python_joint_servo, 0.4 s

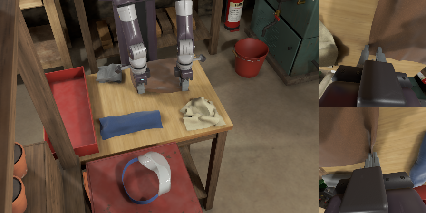R joints -10 75 7 69 0 30 -80, 532 -102 821, -1 0 -100, 100 1 -1, 2. L joints -11 74 20 48 0 39 -79, 552 94 816, -2 0 -100, -100 0 2, 24. Torso joints 811. Base. Camera 1597 -250 1874, -66 14 -74, 24 97 -3
right.servo_j([-0.182, 1.303, 0.124, 1.201, 0.005, 0.518, -1.400])
right.gripper.move(0.002)
left.servo_j([-0.189, 1.291, 0.346, 0.845, 0.006, 0.674, -1.387])
left.gripper.move(0.024)
torso.move(0.811)
base.move(0.000, 0.000, 0.000)

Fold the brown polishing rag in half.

right.gripper.move(0.001)
left.servo_j([-0.188, 1.297, 0.344, 0.840, 0.006, 0.674, -1.388])
left.gripper.move(0.034)
